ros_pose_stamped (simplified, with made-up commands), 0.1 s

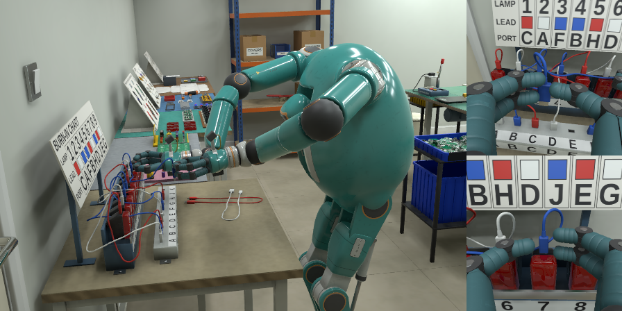R 680 87 154, 100 1 0, 1 -100 5, 19, tips 0 -19 130, 12 17 131, -12 18 131. L 556 279 190, 99 10 -11, 10 -99 -3, 7, tips 0 14 130, 12 -7 132, -12 -13 131. Base. Camera 535 1513 587, -11 -95 -29, -99 13 -4
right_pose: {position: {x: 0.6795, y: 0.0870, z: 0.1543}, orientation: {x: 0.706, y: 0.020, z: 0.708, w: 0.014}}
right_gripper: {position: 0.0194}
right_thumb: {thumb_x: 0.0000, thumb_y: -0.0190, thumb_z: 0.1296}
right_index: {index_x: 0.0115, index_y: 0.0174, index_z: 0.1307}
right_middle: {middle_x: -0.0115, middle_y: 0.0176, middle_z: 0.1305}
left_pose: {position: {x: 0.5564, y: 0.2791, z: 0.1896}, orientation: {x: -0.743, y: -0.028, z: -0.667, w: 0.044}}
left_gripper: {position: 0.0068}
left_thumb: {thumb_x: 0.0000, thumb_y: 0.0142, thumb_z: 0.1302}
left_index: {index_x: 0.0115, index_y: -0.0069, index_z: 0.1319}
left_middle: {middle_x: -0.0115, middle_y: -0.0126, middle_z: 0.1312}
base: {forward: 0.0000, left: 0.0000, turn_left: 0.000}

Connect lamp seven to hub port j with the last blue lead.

right_pose: {position: {x: 0.6625, y: 0.0870, z: 0.1593}, orientation: {x: 0.706, y: 0.019, z: 0.708, w: 0.014}}
right_gripper: {position: 0.0197}
right_thumb: {thumb_x: 0.0000, thumb_y: -0.0189, thumb_z: 0.1296}
right_index: {index_x: 0.0115, index_y: 0.0171, index_z: 0.1311}
right_middle: {middle_x: -0.0115, middle_y: 0.0174, middle_z: 0.1311}
left_pose: {position: {x: 0.5563, y: 0.2790, z: 0.1887}, orientation: {x: -0.743, y: -0.028, z: -0.667, w: 0.044}}
left_gripper: {position: 0.0000}
left_thumb: {thumb_x: 0.0000, thumb_y: 0.0032, thumb_z: 0.1232}
left_index: {index_x: 0.0115, index_y: 0.0031, index_z: 0.1258}
left_middle: {middle_x: -0.0115, middle_y: -0.0026, middle_z: 0.1261}
base: {forward: 0.0001, left: 0.0000, turn_left: 0.000}
